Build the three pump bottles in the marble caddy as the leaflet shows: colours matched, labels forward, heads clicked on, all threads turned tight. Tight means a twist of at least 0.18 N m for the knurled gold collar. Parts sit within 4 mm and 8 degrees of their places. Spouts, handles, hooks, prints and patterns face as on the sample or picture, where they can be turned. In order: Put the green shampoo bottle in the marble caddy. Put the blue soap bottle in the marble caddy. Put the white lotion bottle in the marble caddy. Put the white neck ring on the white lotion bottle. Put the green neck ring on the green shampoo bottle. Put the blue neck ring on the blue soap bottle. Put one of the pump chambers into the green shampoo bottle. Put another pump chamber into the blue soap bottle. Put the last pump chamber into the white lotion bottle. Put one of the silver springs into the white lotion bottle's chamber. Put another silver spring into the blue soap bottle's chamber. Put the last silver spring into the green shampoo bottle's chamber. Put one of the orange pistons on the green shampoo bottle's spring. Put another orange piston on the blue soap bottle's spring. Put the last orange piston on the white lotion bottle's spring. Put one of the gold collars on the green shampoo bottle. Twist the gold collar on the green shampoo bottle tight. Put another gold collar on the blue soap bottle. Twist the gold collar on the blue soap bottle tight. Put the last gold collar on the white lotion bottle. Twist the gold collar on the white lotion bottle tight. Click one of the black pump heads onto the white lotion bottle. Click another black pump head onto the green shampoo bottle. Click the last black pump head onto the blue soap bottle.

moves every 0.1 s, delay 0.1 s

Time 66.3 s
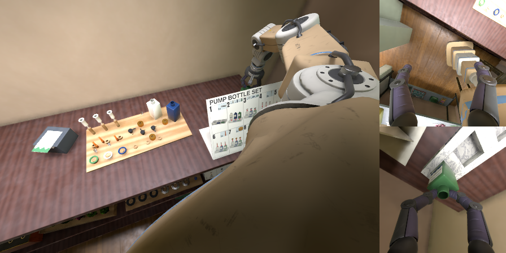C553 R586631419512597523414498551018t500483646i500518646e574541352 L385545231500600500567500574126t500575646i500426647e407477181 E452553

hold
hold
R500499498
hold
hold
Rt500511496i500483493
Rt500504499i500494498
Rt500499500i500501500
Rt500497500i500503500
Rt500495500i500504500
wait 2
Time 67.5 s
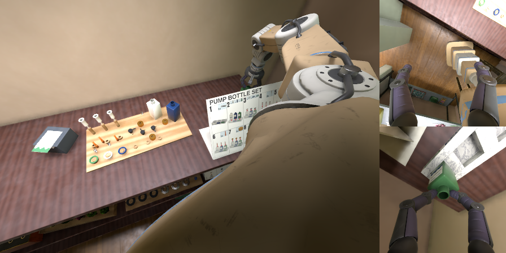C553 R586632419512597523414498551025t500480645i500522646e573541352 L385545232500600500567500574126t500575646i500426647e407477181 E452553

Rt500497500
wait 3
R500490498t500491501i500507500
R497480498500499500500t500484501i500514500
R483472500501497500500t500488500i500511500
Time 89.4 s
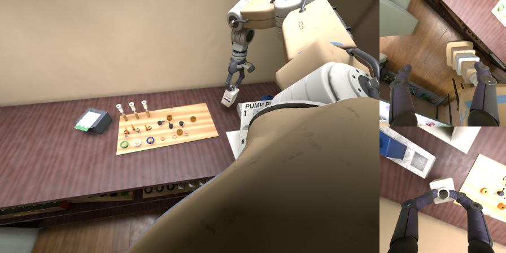C553 R560615399510599493419505441018t500483646i500518646e566527355 L385545231500600500567500574126t500575646i500426647e407477181 E452553

R548498498494456494500e508507498
R548500498493459494500e510509498
R542505497494470495500
R533510498496482497500
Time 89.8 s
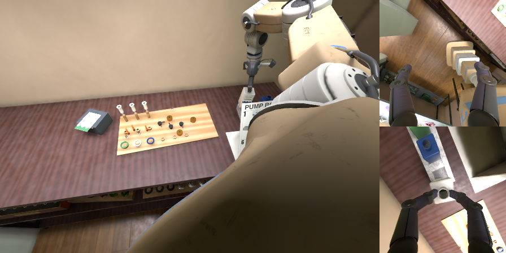C553 R580616398522597494469502405018t500483646i500518646e571530353 L385546231500600500567500574126t500575646i500426647e406478180 E452553

R520511498499491498500
R507510498500497499500
R501505498
hold
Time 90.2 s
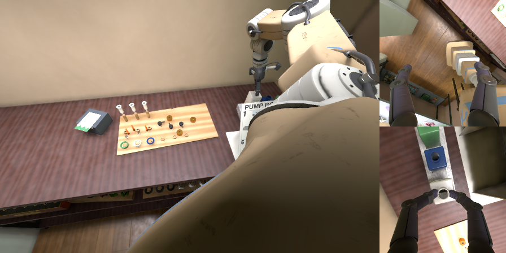C553 R588622398525597494480499402018t500483646i500518646e573533353 L385546231500600500567500574126t500575646i500426647e406478180 E452553

R500498498
hold
hold
hold
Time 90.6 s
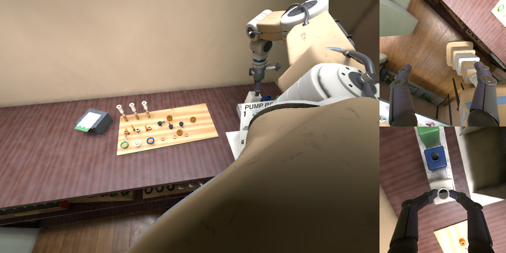C553 R588622398525597494480499402018t500483646i500518646e573533353 L385546231500600500567500574126t500575646i500426647e406478180 E452553

R499498499
hold
hold
hold
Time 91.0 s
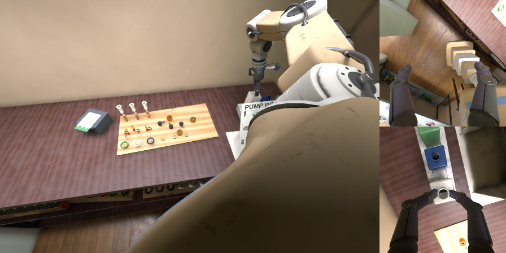C553 R588622399525597494480499402018t500483646i500518646e572534353 L385546231500600500567500574126t500575646i500426647e406478180 E452553

R500497498
hold
hold
hold
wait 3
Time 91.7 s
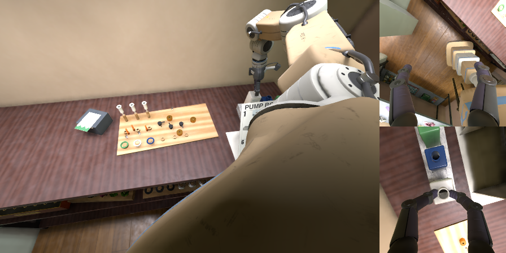C553 R588622399525597494480499402018t500483646i500518646e572533353 L385546231500600500567500574126t500575646i500426647e406478180 E452553

R499499498
R499501498
R499503498
R500503498501500501500e501507499
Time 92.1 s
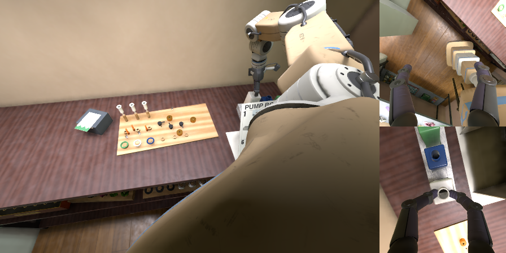C553 R587623399525597494480500402018t500483646i500518646e572534353 L385546231500600500567500574126t500575646i500426647e406478180 E452553

R500503497
R501503497
R499503498
R499503498
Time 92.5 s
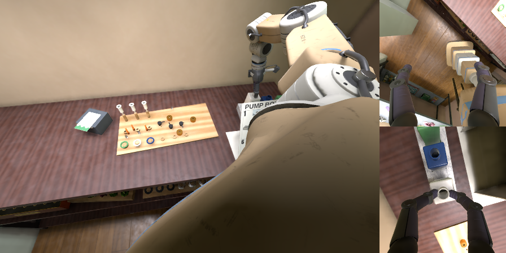C553 R587625399525597495480500402018t500483646i500518646e573535353 L385545231500600500567500574126t500575646i500426647e407477181 E452553

R500503498
R500503498
R500504498
R500503498
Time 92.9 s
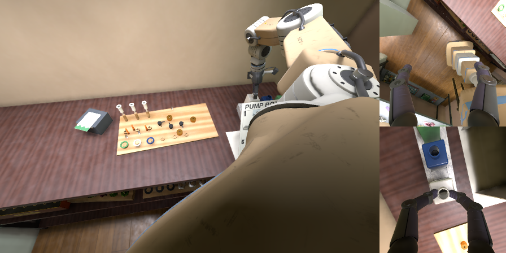C553 R587627399525597495480500402018t500483646i500518646e572536353 L385545231500600500567500574126t500575646i500426647e407477181 E452553

R500503498
R500503498
R500503498
R500503498
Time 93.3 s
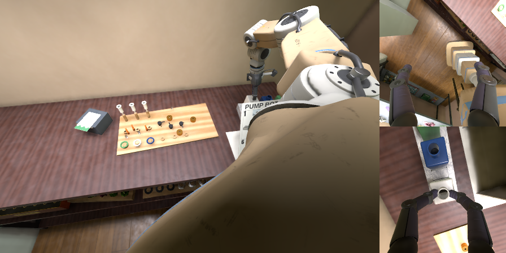C553 R587629399525597495480500402018t500483646i500518646e571538353 L385545231500600500567500574126t500575646i500426647e407477181 E452553

R500503498
R500503498
R500502498
hold
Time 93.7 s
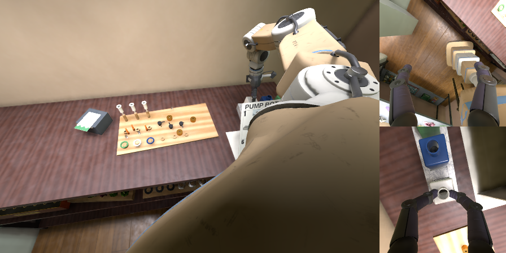C553 R587632399525597495480500402018t500483646i500518646e571539354 L385545231500600500567500574126t500575646i500426647e407477181 E452553

hold
Rt500511496i500482493
Rt500504499i500494498
Rt500499500i500501500
Rt500497500i500503500
Rt500496500i500504500
hold
Rt500496500i500502500
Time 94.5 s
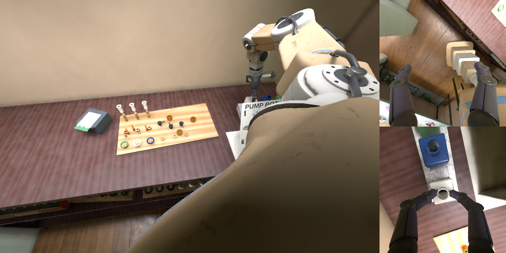C553 R587632399525597495480500402024t500480646i500521646e570539354 L385545231500600500567500574126t500575646i500426647e407477181 E452553

R500498498
hold
hold
hold
R499489498t500488500i500512500
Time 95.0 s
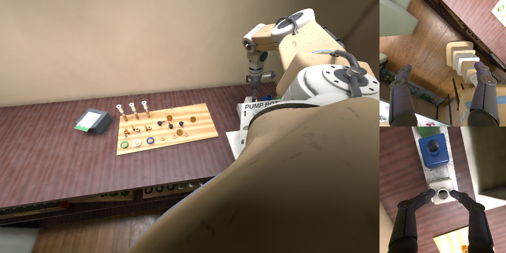C553 R587632399525597495480500402030t500476646i500523646e570539354 L385545231500600500567500574126t500575646i500426647e407477181 E452553

R495480496t500481500i500519500
R479477490500498500500
R462478484499494500500
R448484479499485500500
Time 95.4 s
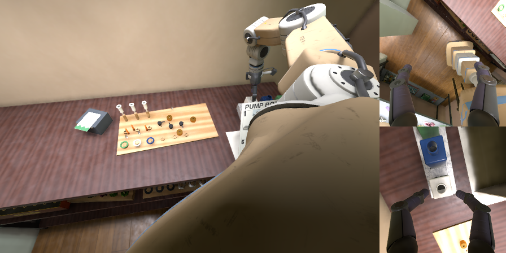C553 R583626397524597496481500402060t500460646i500538647e574535352 L385545231500600500567500574126t500575646i500426647e407477180 E452553

R439493476500476500500
R434499474500468500500
R435502473499464500500
R435503473499462500500
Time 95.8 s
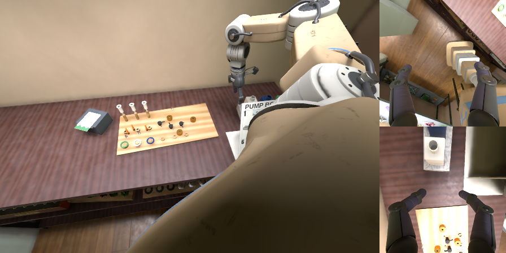C553 R558622389525597504515501401067t500457646i500542646e574533352 L385545232500600500567500574126t500575646i500426647e407477181 E452553

R435504473499461500500
R435504474499461501500
R435504474499462501500
R436504474499463501500e453496505
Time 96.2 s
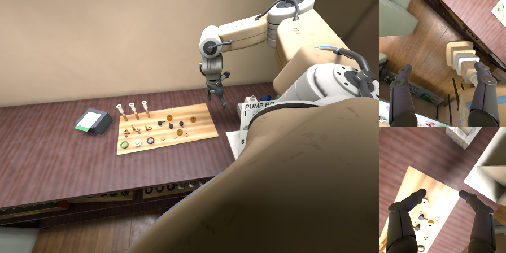C553 R530624379520596517566500425067t500457646i500542646e561532356 L385545232500600500567500574126t500575646i500426647e407477181 E452553

R437504474499463500500e451496502
R437503474500462500500e452500499
R436503475500462501500
R436503475500462501500
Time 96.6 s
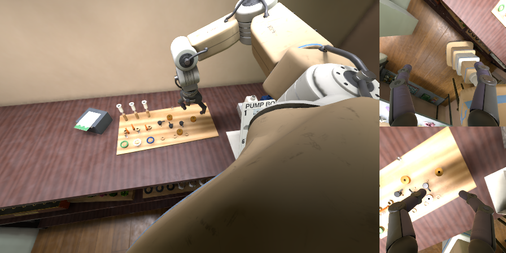C553 R502626369508597525596499472067t500457646i500542646e541530358 L386545231500600500567500574126t500575646i500426647e408477181 E452553

R437504475500462501500
R437505476500462501500
R436506477500461501500
R439509478499463501500
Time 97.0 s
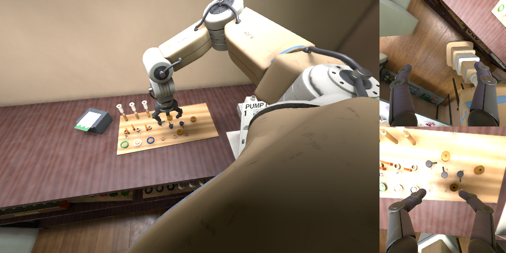C553 R473629358493597525595499530067t500457646i500542646e522532354 L386545231500600500567500574126t500575646i500426647e408477181 E452553

R441514478500464501500
R443522479500468501500
R450528483500475501500
R464531488500484501500
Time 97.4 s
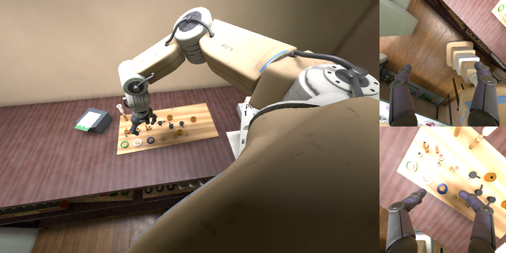C553 R447636349482597517568499574067t500457646i500542646e505538344 L386545231500600500567500574126t500575646i500426647e408477181 E452553

R481530493500492502500
R493524498
R499516500
R502507501
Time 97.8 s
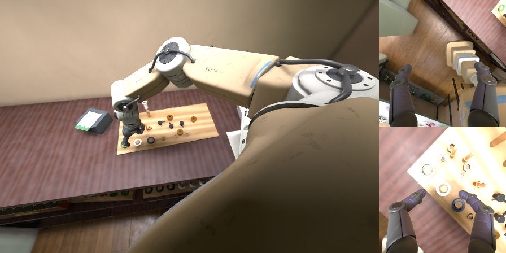C553 R436649345479597513554500584067t500457646i500542646e496548335 L386545231500600500567500574126t500575646i500426647e408477181 E452553

hold
R503499501
hold
hold
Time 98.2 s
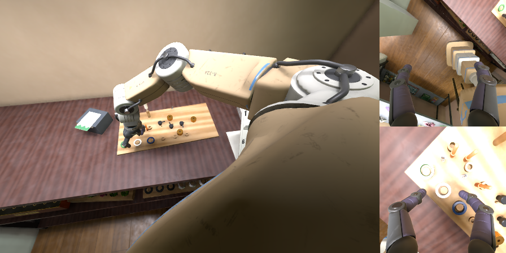C553 R435651345478597514555500584067t500457646i500542646e495550334 L386545231500600500567500574126t500575646i500426647e408477181 E452553

hold
hold
R503499501
R504499501
hold
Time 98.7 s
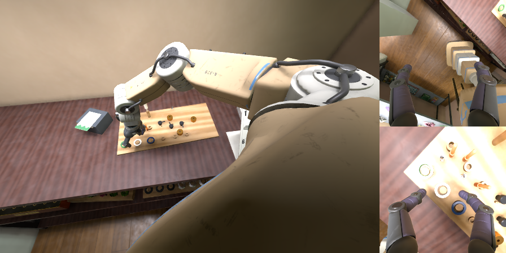C553 R436651346478597514555500584067t500457646i500542646e496550335 L386545231500600500567500574126t500575646i500426647e408477181 E452553

hold
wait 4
R500505499
R500511498
R500514498
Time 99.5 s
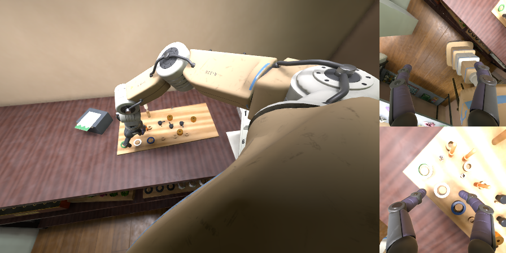C553 R436652346478597514555500584067t500457646i500542646e495551334 L386545231500600500567500574126t500575646i500426647e408477181 E452553

R501513499
R502510500
R502506499
R502502499
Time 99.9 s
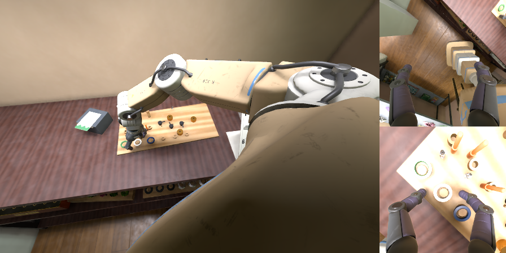C553 R436658345478597514555500584067t500457646i500542646e494555331 L386545231500600500567500574126t500575646i500426647e408477181 E452553

hold
R502500500500500500500
Ri500500501
hold
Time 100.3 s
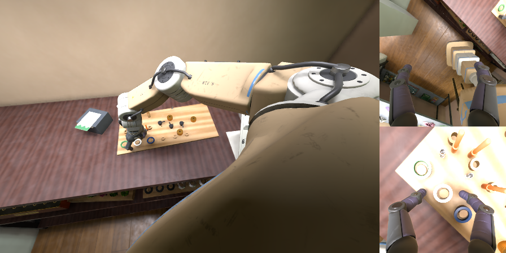C553 R435659345478597514555500584068t500457646i500542646e494556331 L386545231500600500567500574126t500575646i500426647e408477181 E452553

Rt500505500i500495501
R502499499
R502498499t500505500
Rt500505500i500495500
Rt500505500i500495500
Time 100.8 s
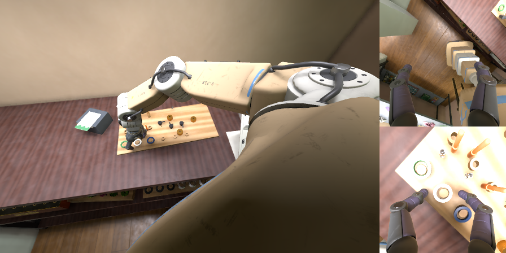C553 R436658345479597514555500584061t500462646i500540647e494556331 L386545232500600500567500574126t500575646i500426647e408477181 E452553

R501498499t500505500i500495500
Rt500505500i500495500
Rt500505500i500495500
Rt500506500i500495500
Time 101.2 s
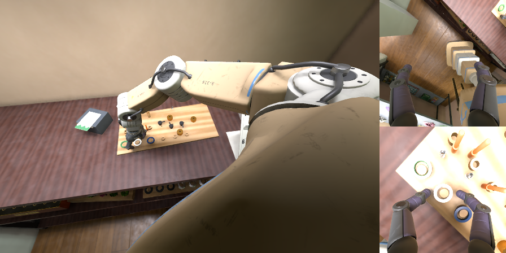C553 R435658345478597514555500584051t500467646i500535647e494556331 L386545231500600500567500574126t500575646i500426647e408477181 E452553

Rt500506500i500495500
Rt500506500i500495500
Rt500506500i500494500
Rt500506500i500494500
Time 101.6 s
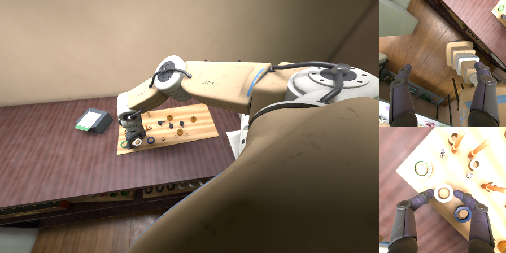C553 R435658345478597514555500584039t500475646i500530647e494556331 L386545231500600500567500574126t500575646i500426647e408477181 E452553

Rt500503499i500494499
Rt500507497i500488496
Rt500511495i500481494
R502498500t500511496i500483495
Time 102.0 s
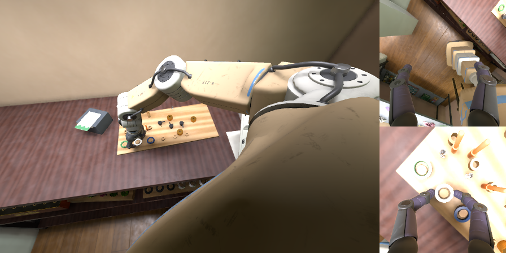C553 R435658345478597514555500584035t500476646i500529647e494556331 L386545231500600500567500574126t500575646i500426647e408477181 E452553

R502491500t500512496i500483495
R503481500
R508469502500501500500
R516460505500504500500
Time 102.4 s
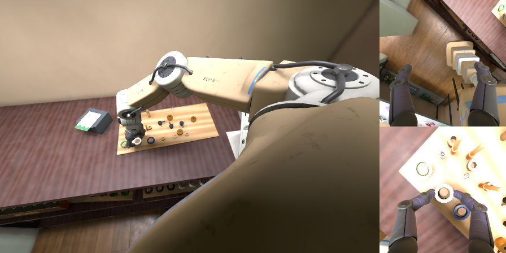C553 R436655345478597514555500584034t500477646i500528646e495553333 L386545231500600500567500574126t500575646i500426647e408477181 E452553

R530456510500510500500e527470530
R545459515500518499500e535475531
R553467518499526499500e537481527
R558474520499532500500e538484523
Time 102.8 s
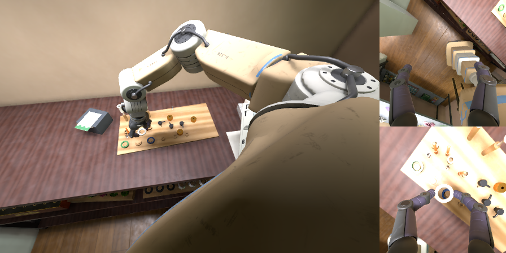C553 R448638349480596518566500575034t500477646i500528646e507541346 L386545231500600500567500574126t500575646i500426647e408477181 E452553

R561481521500535499500e537489519
R562485521500537499500
R562489521500537499500
R563490522500537499500e536493510
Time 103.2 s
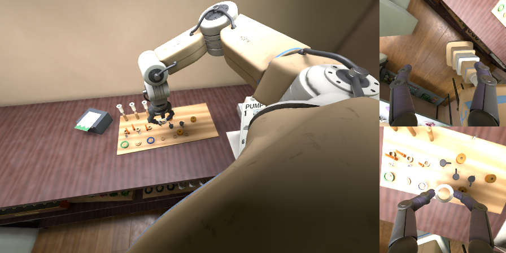C553 R473629358490596524594501534034t500477646i500528646e524535354 L386545231500600500567500574126t500575646i500426647e408477181 E452553

R563492522500537499500e535488507 Le498500503
R562493522499536499500
R563493522499537499500
R562492522500536499500e538493500
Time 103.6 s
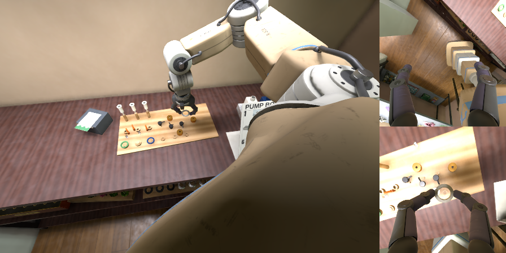C553 R500626368504597525598501480034t500477646i500528646e542532358 L386545231500600500567500574126t500575646i500426647e407477181 E452553

R563492522500536499500e537491497
R561492521500535499500 Le501500503
R562492521500536499500
R562491523501536499500
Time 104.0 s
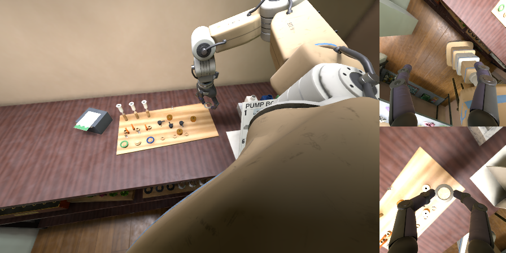C553 R526622377517597518574500433034t500477646i500528646e560528357 L385544231500600500567500574126t500575646i500426647e408477181 E452553

R562493522500536499500
R562492522500536499500
R562492522501535499500
R561493522501533499500
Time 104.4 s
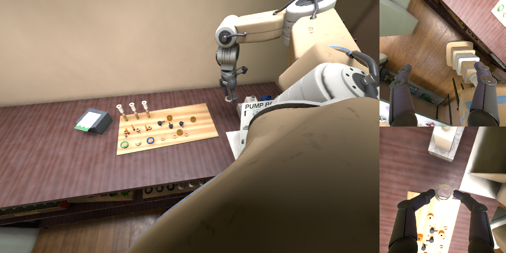C553 R553620387524597506528499404034t500477646i500528646e574531353 L385545232500600500567500574126t500575646i500426647e407477181 E452553

R559497521501528499500
R555502519501521498500
R544509515501512498500
R531514511501506499500
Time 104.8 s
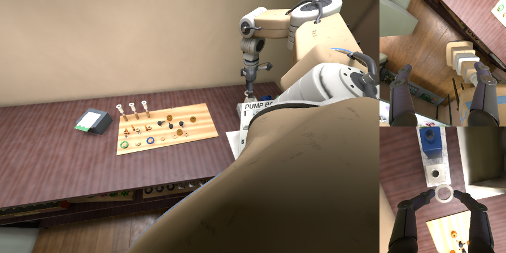C553 R579620396525597495485499401034t500477646i500528646e575533352 L385545232500600500567500574126t500575646i500426647e407477181 E452553

R516514506
R506512502
R501506499
hold
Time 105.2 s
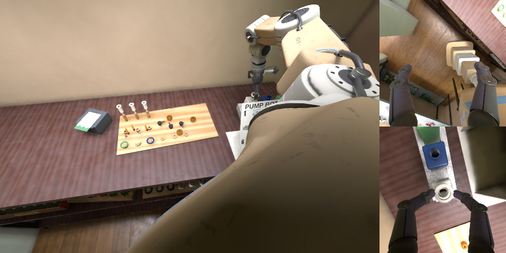C553 R588627399525597494480499402034t500477646i500528646e571537354 L385545231500600500567500574126t500575646i500426647e407477180 E452553

hold
hold
hold
R499498498
R498498497
